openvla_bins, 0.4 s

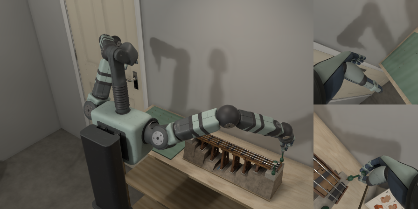R 605 213 1505, 7 85 53, 64 -44 63, 7, tips 12 29 105, 20 48 106, 5 48 105, -9 36 46. L -154 -237 1903, 6 85 52, -60 45 -66, 81, tips 13 10 103, 18 -89 104, 3 -89 105, -11 -90 102. Base. Camera 2092, -6 -85 -52

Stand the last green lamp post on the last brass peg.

127 128 128 128 128 128 0 128 128 128 128 128 128 128 128 128 128 128 128 128 128 128 128 128 128 255 128 128 128 128 128 128 128 128 128 128 128 128 128 128 128
